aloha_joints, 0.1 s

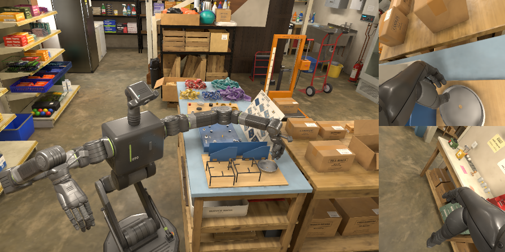R joints 123 85 -77 111 -84 91 -162, 391 -401 243, 0 0 -100, 99 17 0, 96, tips 15 -12 123, 21 106 124, 4 106 125, -13 107 122, -28 104 102. L joints 109 73 -100 59 71 -88 72, 458 671 64, -2 -25 -97, -7 -96 26, 20, tips 15 -30 124, 21 -64 126, 4 -65 125, -12 -64 122, -28 -67 109. Torso joints 235. Base. Camera 1104 -527 962, -67 56 -49, 62 78 3
[1.906, 1.268, -1.750, 1.035, 1.237, -1.530, 1.251, 0.20, 0.015, -0.030, 0.124, 0.021, -0.064, 0.126, 0.004, -0.065, 0.125, -0.012, -0.064, 0.122, -0.028, -0.067, 0.109, 2.140, 1.490, -1.347, 1.943, -1.470, 1.584, -2.820, 1.00, 0.015, -0.012, 0.123, 0.021, 0.106, 0.124, 0.004, 0.106, 0.125, -0.013, 0.107, 0.122, -0.028, 0.104, 0.102, 0.235, 0.000, 0.000, 0.000]

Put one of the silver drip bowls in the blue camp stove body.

[1.878, 1.270, -1.751, 1.039, 1.244, -1.504, 1.263, 0.21, 0.015, -0.029, 0.125, 0.021, -0.064, 0.126, 0.004, -0.065, 0.125, -0.012, -0.065, 0.122, -0.028, -0.067, 0.109, 2.140, 1.490, -1.347, 1.943, -1.470, 1.584, -2.820, 1.00, 0.015, -0.012, 0.123, 0.021, 0.106, 0.124, 0.004, 0.106, 0.125, -0.013, 0.107, 0.122, -0.028, 0.104, 0.102, 0.235, 0.000, 0.000, 0.000]
